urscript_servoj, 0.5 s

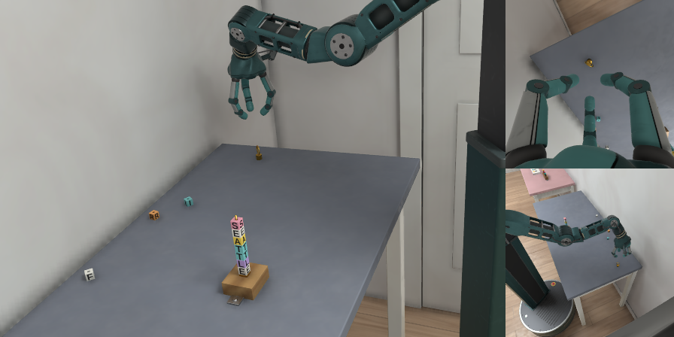R joints -47 47 57 -27 -74 -137, 513 397 141, 0 -1 -100, -100 -8 0, 40, tips 0 -28 152, 24 14 152, -25 14 152. Torso joints 717. Camera -872 531 644, 90 -7 -43, -14 -98 -12
servoj([-0.8244, 0.8157, 0.9967, -0.4725, -1.2974, -2.3889])
rq_move(186)
set_thumb([0.000, -0.028, 0.152])
set_index([0.024, 0.014, 0.152])
set_middle([-0.025, 0.014, 0.152])
set_torso([0.717])

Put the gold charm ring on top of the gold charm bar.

servoj([-0.7579, 0.7264, 0.9202, -0.1305, -0.9544, -2.9361])
set_middle([-0.025, 0.015, 0.152])
